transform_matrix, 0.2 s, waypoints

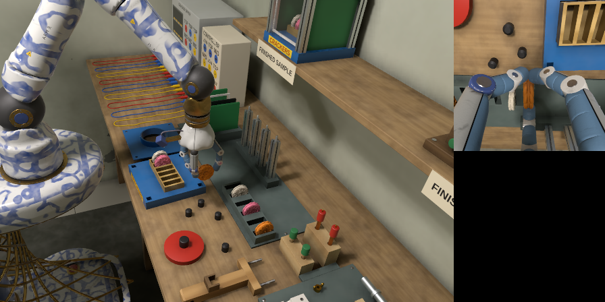R 441 -172 111, 0 -1 -100, 47 88 0, 32, tips 0 -9 147, 6 4 146, -49 28 148. Base. Camera 168 -888 737, 36 72 -59, 91 -40 7
matrix: -0.882 0.471 0.005 0.441 0.471 0.882 -0.006 -0.172 -0.007 -0.003 -1.000 0.111; gripper: 0.032; thumb: 0.000 -0.009 0.147; index: 0.006 0.004 0.146; middle: -0.049 0.028 0.148
base: 0.000 0.000 0.000

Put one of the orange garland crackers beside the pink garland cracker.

matrix: -0.886 0.463 -0.004 0.414 0.463 0.886 -0.004 -0.129 0.001 -0.005 -1.000 0.112; gripper: 0.017; thumb: 0.000 -0.007 0.146; index: 0.001 0.003 0.144; middle: -0.044 0.025 0.148
